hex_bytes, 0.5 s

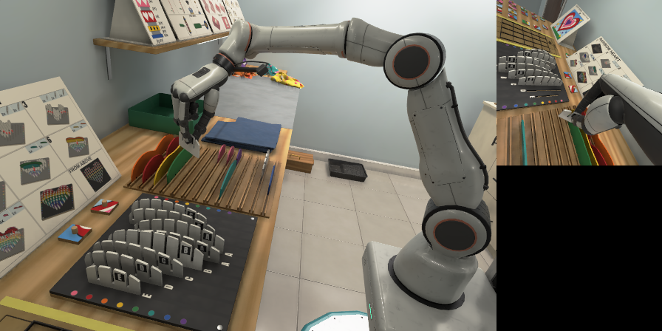R -113 327 761, -7 100 -4, -80 -9 -59, 0, tips 21 58 176, 23 77 178, 9 64 89, -14 60 80, -31 59 72. Base. Camera 1302, 5 46 89, 99 -12 0

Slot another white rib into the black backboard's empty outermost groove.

AC5A82858802862397FFE800800800800800800800800800800800800800800800800800800
